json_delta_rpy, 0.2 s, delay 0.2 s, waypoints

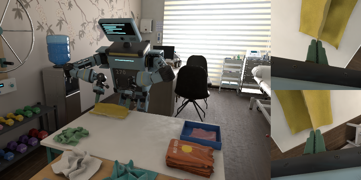R 367 -153 867, 47 1 -88, 88 -2 47, 2. L 369 122 866, 47 -1 -88, -88 0 -47, 2. Base. Camera 1678 662 1420, -90 -33 -28, -35 94 2

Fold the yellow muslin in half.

{"right": {"position": {"x": -26.0, "y": 0.2, "z": -32.2}, "rotation": {"roll": 0.1, "pitch": -5.4, "yaw": 0.0}, "grip": 0.05}, "left": {"position": {"x": -21.1, "y": 1.9, "z": -36.4}, "rotation": {"roll": 0.2, "pitch": -5.5, "yaw": 0.0}, "grip": 0.05}}
